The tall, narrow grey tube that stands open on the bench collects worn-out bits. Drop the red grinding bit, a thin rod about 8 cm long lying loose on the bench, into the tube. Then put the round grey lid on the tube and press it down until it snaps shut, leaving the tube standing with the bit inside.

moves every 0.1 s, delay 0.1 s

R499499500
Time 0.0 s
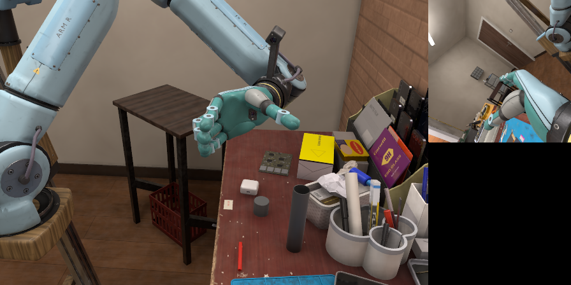C528 R509553364515494401401500485096t515488623i521606624m504606625r487607622l472604602e455506442

Rm500498500
Ri498500500m500481499r500489501l500498501
Ri496500500m500456485r500458494l502476507
Ri495500500m502444462r502436467l506446496
Rm502457456r503448447l507438468
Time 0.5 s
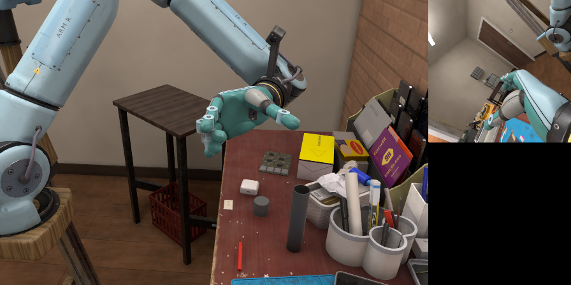C528 R509553364515494401401500485086t515488623i518605624m504574618r487579621l473591608e455506442

Ri498500500m502481468r502477454l504461454
Rr501497475l502488462
Rm500499494r500500493
Rm500500495r500499497l501500495
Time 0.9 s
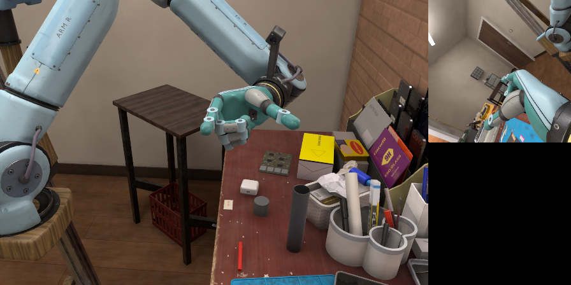C528 R509553364515494401401500485071t515488623i516605624m506544578r490541568l479539562e455506442

Rl500500498
Re502499501
R499500500l500500499e503497503
Re505496504
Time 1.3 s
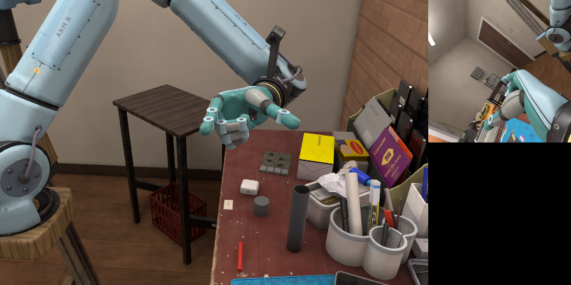C528 R509553364515494401401500485072t515488623i516605624m506544574r490540566l478539560e455506442

Re506495505
Re507493506
Re509492506
Re510491507
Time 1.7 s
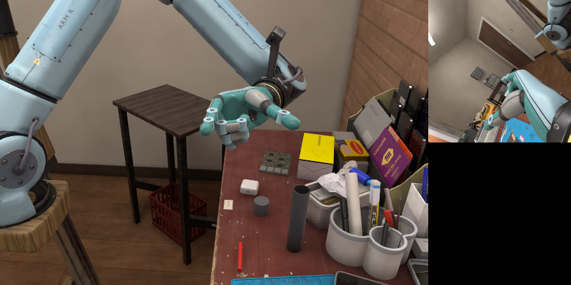C528 R509553364515494401401500485072t515488623i516605624m506544574r490540566l478539560e458504444

Re510491507
Re510491507
Re510491507
Re510491506
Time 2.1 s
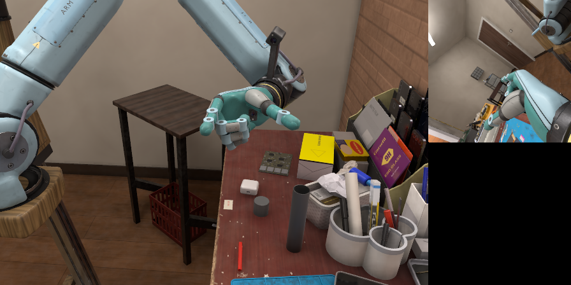C528 R509553364515494401401500485072t515488623i516605624m506544574r490540566l478539560e460502446

Re510491506
Re509492505
Re508492505
Re507493504
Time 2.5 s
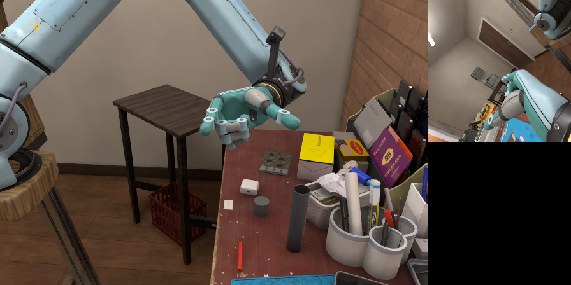C528 R509553364515494401401500485072t515488623i516605624m506544574r490540566l478539560e464499448

R499498499e506494503
Re504495502
hold
Re501497501
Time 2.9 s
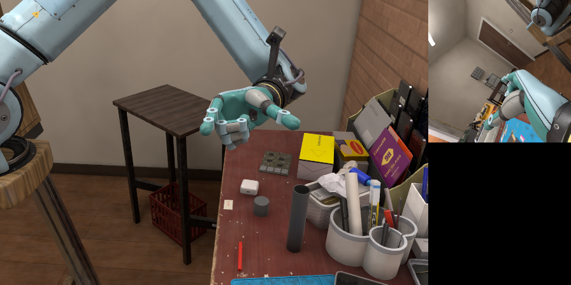C528 R509553363515494401401500485072t515488623i516605624m506544574r490540566l478539560e466497449

hold
hold
hold
hold
R497502500501501497500t500502500i500499500
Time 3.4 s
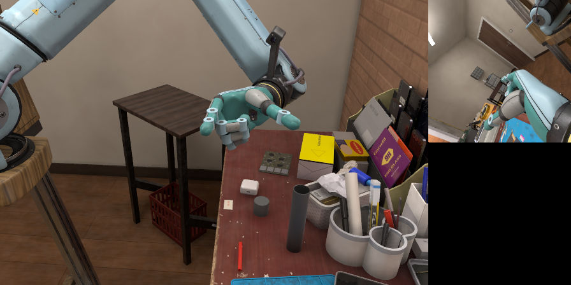C528 R510553363515494401401500485072t515488623i516605624m506544574r490540566l478539560e467496449

R496506500502503494500t500505501i499495501
R494513501503505488500t500508501i500492501
R493520501504507483500t500509501i500490501
R491525502505510479500t500511501i500490501
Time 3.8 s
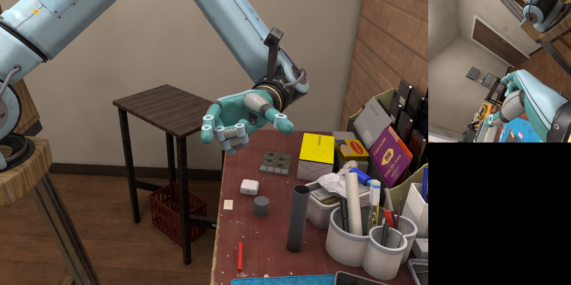C528 R508557364511495401401509489062t515494624i515599625m506544574r490540566l478539560e467496449

R491527502506511476500t500509498i500490495
R492528503507512475500t500510492i500489490
R492528504507513476500t500511485i500490485
R493528504506513476500t501510485i501491487e505500494
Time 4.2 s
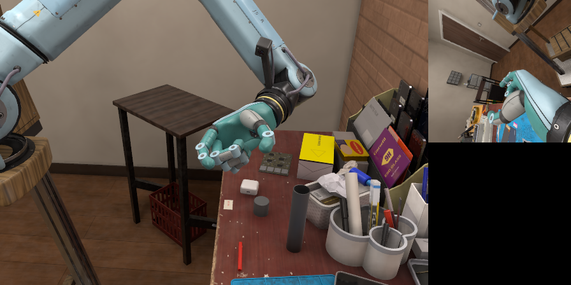C528 R505568365495501400409540505038t515509617i515582616m506544574r490540566l478539560e470497446

R494528505506513477500t501509489i501491492e504500495
R495528506506514477500t501509495i501490497
R495528506506515477500t501510498i501490499
R496527506506515477500t501510499i501495499
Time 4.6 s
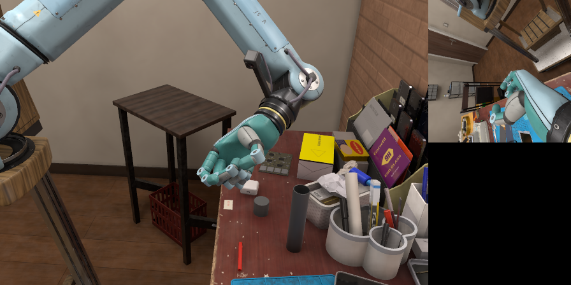C528 R502579367480511403425563522021t517521607i517570608m506544574r490540566l478539560e472497444

R497527507506515477500t501508500i501495500
R498527507506516477500t499497499i500498499r500500499
R498527508506516478500t500503498i502490497m500500497r500500498l501500498
R499526508505516478500t500497500i500498500m501500500r500501500l501500500e500495493
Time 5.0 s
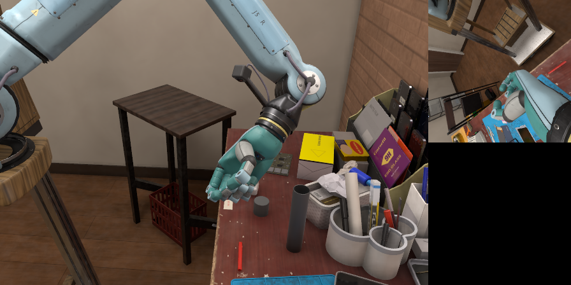C528 R501588369468522408447577536014t517525606i517566607m506544574r490540566l478539560e472495441

R500526509505517479500t501502500m500500501e500495493
R500526509505517479500t500502501r500500501l500500501e500494492
R501525509506517479500t500505498i501495498m500500499r500500499l500500499e500492490
R501525509505517479500t500501500i500501500m500501500r500499500l499500500
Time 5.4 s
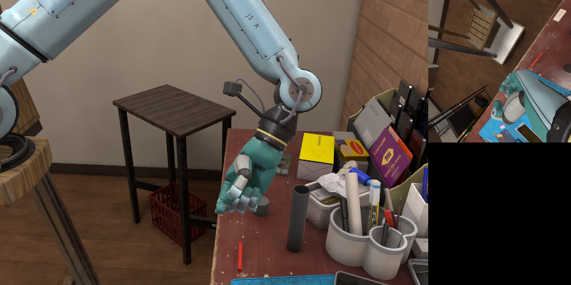C528 R501598373458536417477584548011t517528606i518564607m506543574r490540566l479539560e473494438

R502525509505518479500t500501500i500499500m500501500r500501500l501500500
R503525510505518479500i499503501m500500501r500500501l500500501
R503524510505518479500t500500501
R503523510505518480500
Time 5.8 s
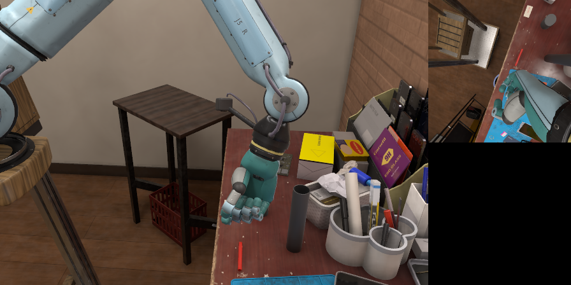C528 R503609377452553431513583554009t517530606i518564607m506544574r490540566l479539560e472491434

R503523510505519480500
R504523510506519480500e500492485
R505523510506519480500e501492482
R505523510506518481500
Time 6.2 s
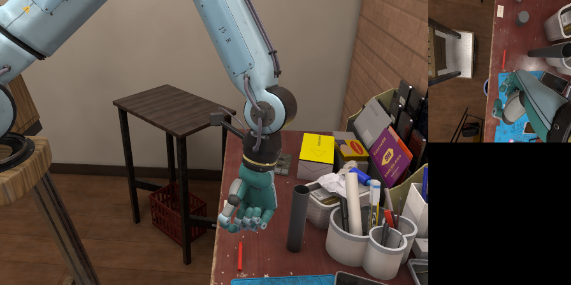C528 R504618382452569445544573553009t517529607i518564607m506544574r490540566l478539560e472488429

R504522510505519481500
R504521510505519481500
R504519510505519481500
R503515507505515485500
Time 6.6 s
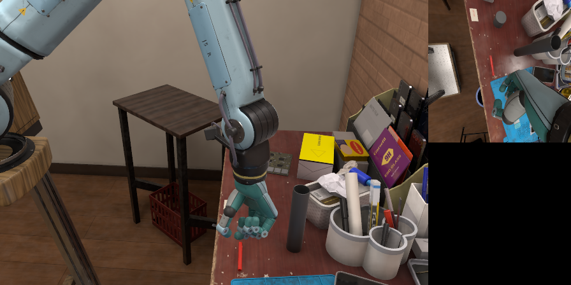C528 R506625385457580458567559545009t517529607i518564607m506544574r490540566l478539560e473486422

R502510505504511489500e504491455
R501507504503507492500e504494454
R500506504502506494500e503496446
R499507503502506495500e504499429
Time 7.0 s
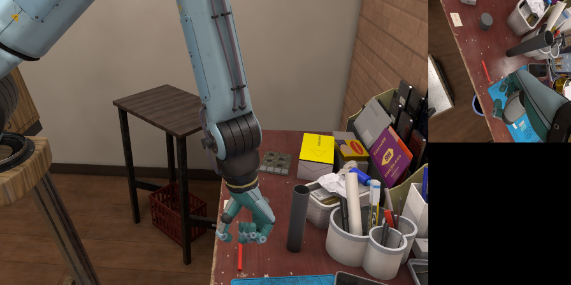C528 R507630388463587467580548536009t517529607i518564607m506544574r490540566l478539560e475482402

R501506503502507494500e503504417
R502506504503509491500e502511411
R504508506504512489500
R505510508505514486500
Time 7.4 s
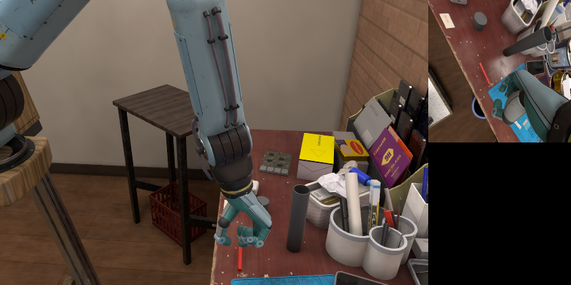C528 R508633388467590472586541530009t517529607i518564607m506544574r490540566l478539560e476484381

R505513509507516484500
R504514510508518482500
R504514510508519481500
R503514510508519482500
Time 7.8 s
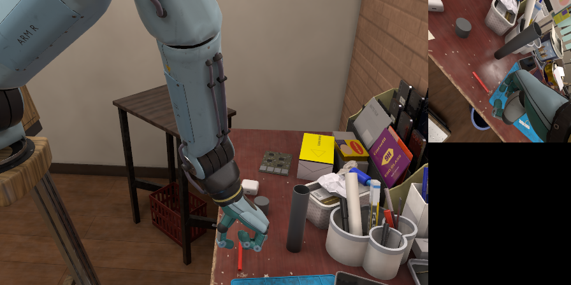C528 R510638392480597483596522514009t517529607i518564607m506544574r490540566l478539560e477494357

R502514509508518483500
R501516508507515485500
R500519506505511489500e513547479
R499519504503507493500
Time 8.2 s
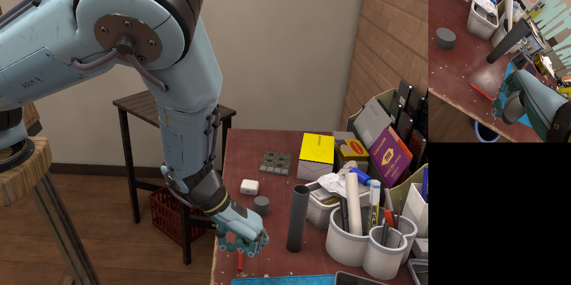C528 R512643395497600494600503495009t517529607i518564607m506544574r490540566l478539560e481511344

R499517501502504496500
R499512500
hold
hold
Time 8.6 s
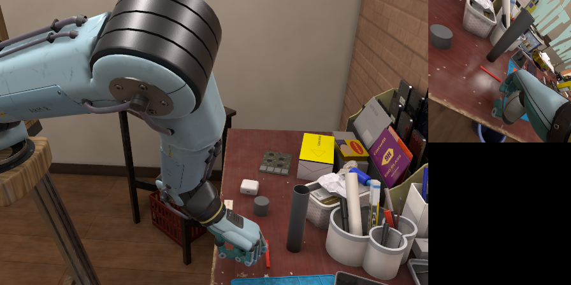C528 R512649395502600497599498490009t517529607i518564607m506544574r490540566l478539560e484523339

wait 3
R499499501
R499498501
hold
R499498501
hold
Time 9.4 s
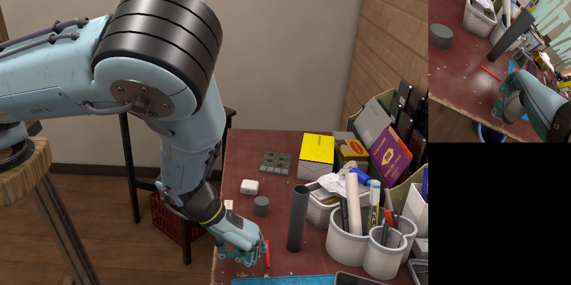C528 R512649396502600497599498490009t517529607i518564607m506544574r490540566l478539560e485522340

hold
R503500501
R509501502
R518502504
R526502505
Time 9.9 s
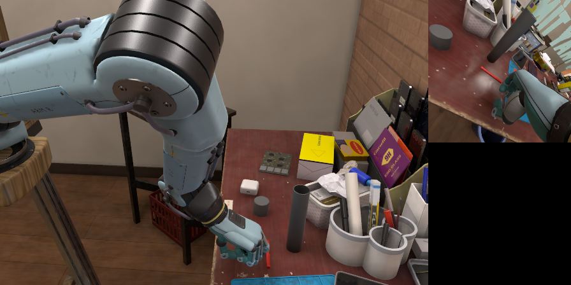C528 R515650396502600497599498490009t517529607i518564607m506544574r490540566l478539560e485523341

R531503506e507502512
R532503507499501500500e508503512
R526503506
R519501504
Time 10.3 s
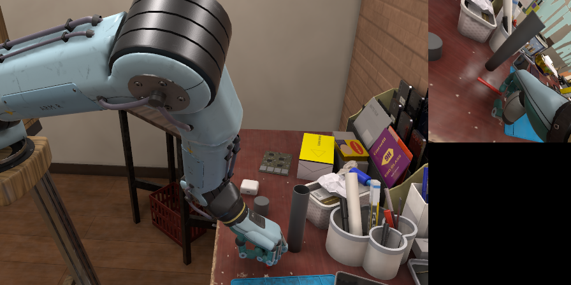C528 R525651398501600496599498489009t517529607i518564607m506544574r490540566l478539560e487523344

R510500502500500500500
hold
hold
hold
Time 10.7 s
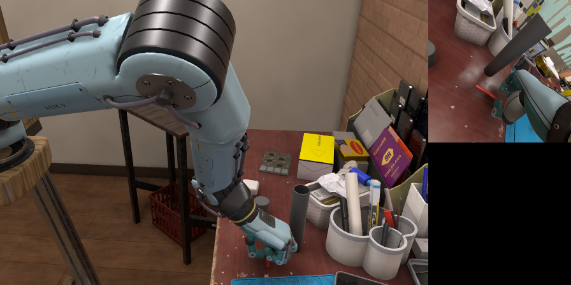C528 R528651398501600496599498489009t517529607i518564607m506544574r490540566l478539560e488523346

hold
R499500501
R499502501
R499503500
R499504500
R499505500
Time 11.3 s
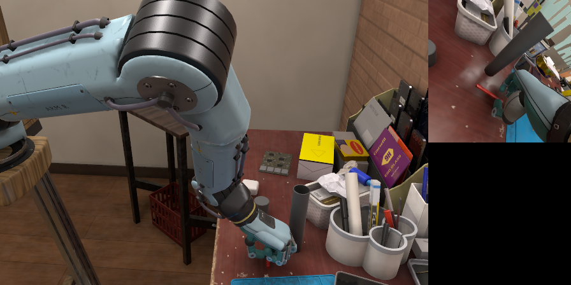C528 R528653398501600496599499489009t517529607i518564607m506544574r490540566l478539560e489524346

R500505501
R500505500
R500505500
R499505500
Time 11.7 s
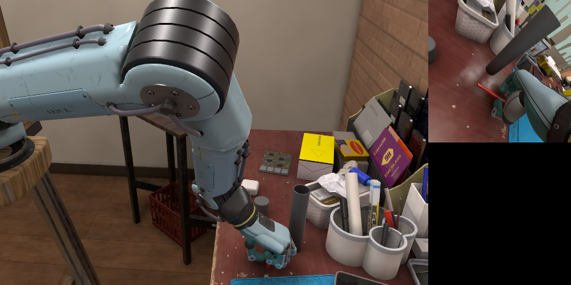C528 R528654398501600496599499489009t517529607i518564607m506544574r490540566l478539560e489526346

R499504501
R499503501
R499499500
Ri500501501
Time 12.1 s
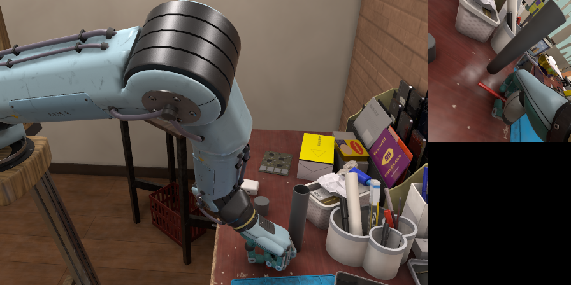C528 R528656398501600496599498489009t517530606i518564607m506544574r490540566l478539560e490527346

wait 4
R499500501
Rt501502500i500499500
Rt500505500i500495500
hold
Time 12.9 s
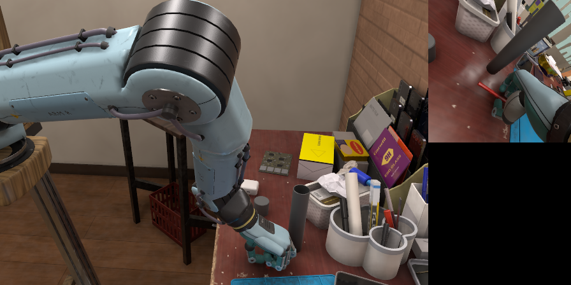C528 R528655398501600496599498489009t518530606i518564607m506544574r490540566l478539560e490527346

hold
Ri500496500
Rt500501500i500496500
Rt500502500
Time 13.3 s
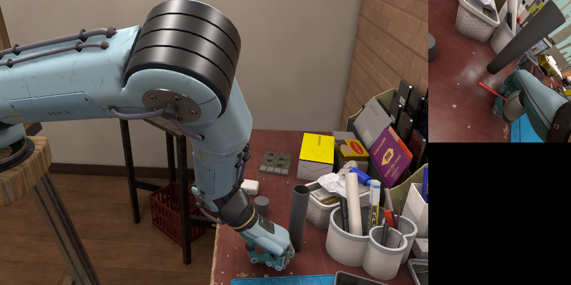C528 R528656398501600496599498489001t517535606i518559607m506544574r490540566l478539560e490527346

Rt500503500i500496501
Ri500496501
Rt500499500i500499500
R499501500t500501498i500498498m500500498r500500498l501500498
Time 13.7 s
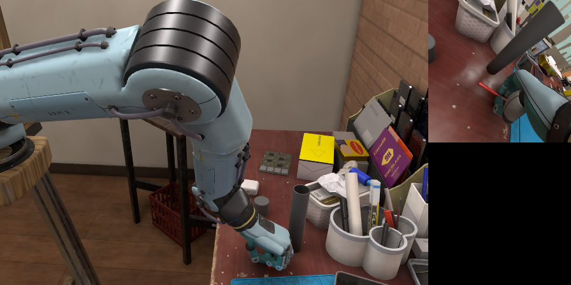C528 R528655398501600496599498489000t517536607i519556608m506544574r490540566l478539560e490527346

Rt501502498m500500497r500500497l501500497
Rt501504498i501497499m500500497
Rm500500497r500500497l501500497
Rm500500497r500500497
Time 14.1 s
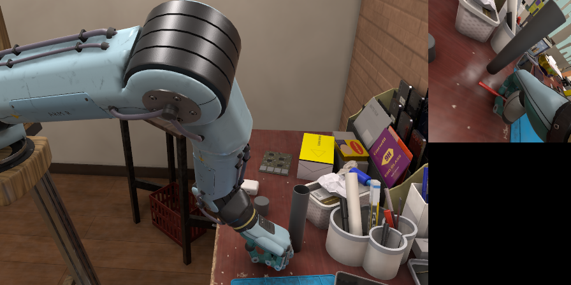C528 R528656398501600496599498489000t518536606i519555607m506544571r490540564l479539557e490527346

Rm500500497l500500498
Rm500500497r500500497l500500498
Ri500497499m500500497l500501498
hold
R499499501m500501498r500501498l500501498
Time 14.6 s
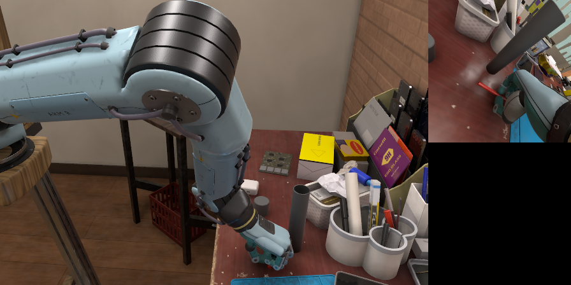C528 R528656398501600496599498489000t518536606i519555607m507544567r490540560l479539554e490527346

R499498501
R499495500
R499489500m500500499r499501499l500501499
R499482498498498499500
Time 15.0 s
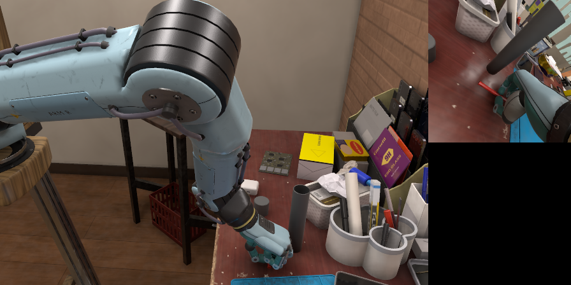C528 R528655398501600496599498489000t518536606i519555607m507545565r490541558l479540552e490527346

R499475496495497498500
R499468493492494496500e491468508
R499463490488492495500e489464510
R500461487485489493500e488462513
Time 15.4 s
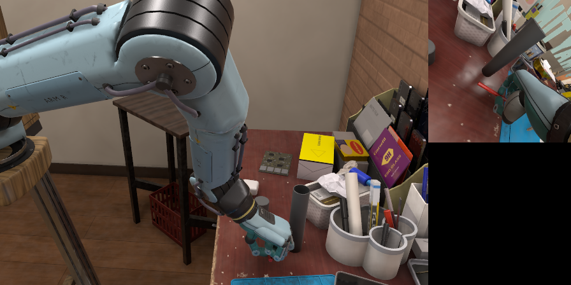C528 R528646396504599490600495494000t518536606i519555607m507545564r490541557l478541552e487515349

R500460487483488493500e487460516
R501459489483487492500
R502459491482487492500
R502459494482487492500
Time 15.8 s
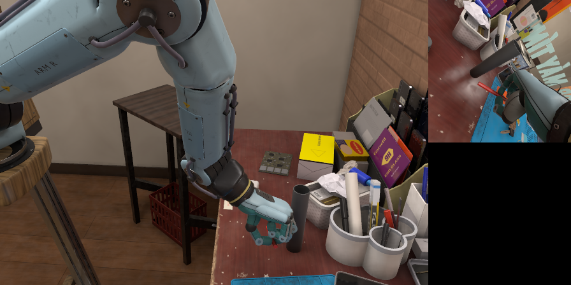C528 R529632391515595472599487510000t518536606i519555607m507545564r490541557l478541552e482502355

R503460498482487492500
R504460499482487491500e487471521
R505461503482487491500e487474520
R506462505482487491500
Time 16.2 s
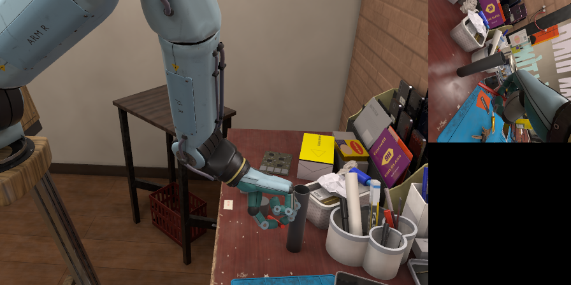C528 R531620390528586458595483527000t518536606i519555607m507545564r490541557l478541552e479493361

R507464508482487492500
R508465509482487492500
R509467511483487492500
R509470513483487491500
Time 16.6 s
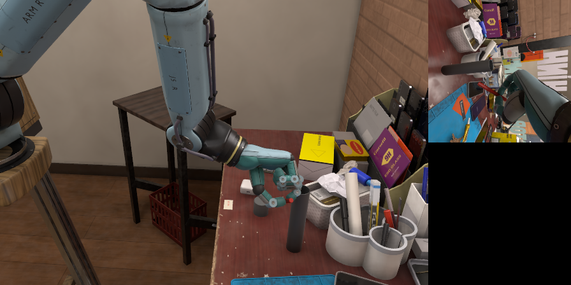C528 R534605392545570445586482548000t518536606i519555607m507545564r490541557l478541552e473484371

R510473515482487491500
R512476517482487491500
R513479518482487492500e502498515
R514485520483487492500e506503514
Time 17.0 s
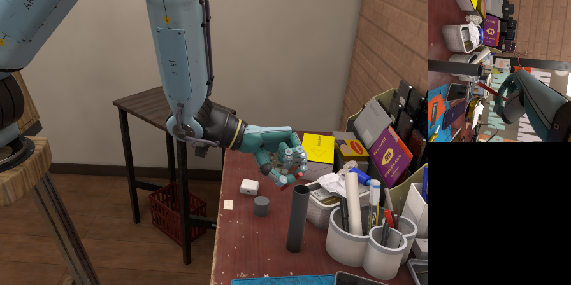C528 R538597396559555440577485562000t518536606i519555607m507545564r490541557l478541552e472481376

R515490521483488492500e511508515
R516496521483488492500
R516500521484489493500
R513502518487491494500
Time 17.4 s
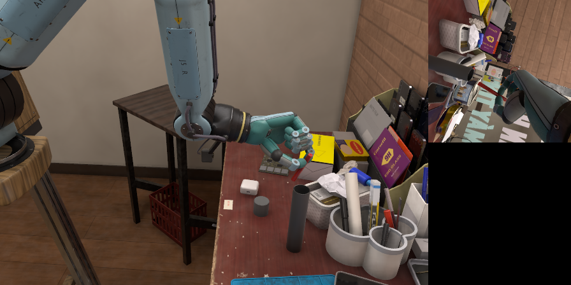C528 R545592403573534441564494576000t518536606i519555607m507545564r490541557l478541552e477484383

R510503513491494496500
R506502508495496497500
hold
hold
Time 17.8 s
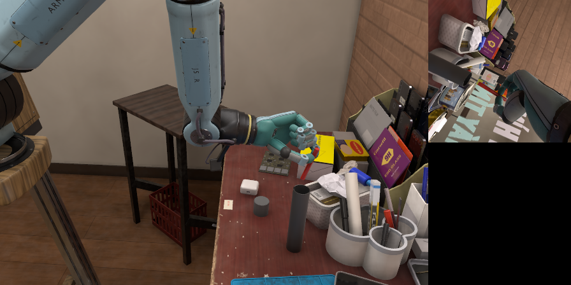C528 R549593408578525443559500581000t518536606i519555607m507545564r490541557l478541552e479487385

hold
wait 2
Rt500503500i501496498r500501500
hold
hold
